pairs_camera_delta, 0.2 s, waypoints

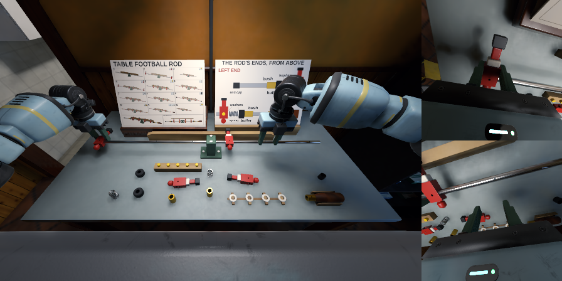R 223 3 547, 0 69 73, 100 0 0, 48. L -487 -10 634, 0 69 73, 100 0 0, 33. Base. Head 0 46. Camera 1429, 0 -69 -72

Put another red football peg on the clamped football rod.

R: position x=+0 y=+0 z=+0 rotation rx=+0.3 ry=-0.3 rz=-0.1 | L: position x=+24 y=+0 z=+0 grip=-33 | base forward=-1 left=+0 turn_left=+0.0
